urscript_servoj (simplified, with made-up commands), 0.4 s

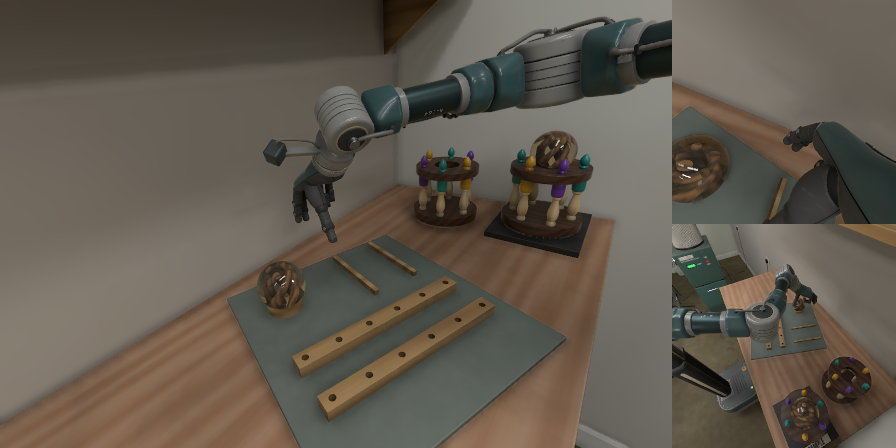R joints 81 29 -90 81 -133 75 -101, 678 -102 150, -2 1 -100, 93 -36 -2, 96, tips 15 -13 123, 23 106 124, 6 106 125, -10 41 65, -22 39 59. Torso joints 793. Base. Camera 300 300 421, 57 -70 -44, -80 -60 -9
servoj([1.4066, 0.5139, -1.5686, 1.4095, -2.3219, 1.3146, -1.7550])
rq_move(0)
set_thumb([0.015, -0.013, 0.123])
set_index([0.023, 0.106, 0.124])
set_middle([0.006, 0.106, 0.125])
set_ring([-0.010, 0.041, 0.065])
set_little([-0.022, 0.039, 0.059])
set_torso([0.793])
set_base([0.000, 0.000, 0.0000])

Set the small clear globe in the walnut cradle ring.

servoj([1.3874, 0.3166, -1.5888, 1.2278, -2.3348, 1.2212, -1.8291])
set_middle([0.006, 0.107, 0.125])
set_little([-0.021, 0.039, 0.059])
set_base([0.000, 0.000, -0.0001])
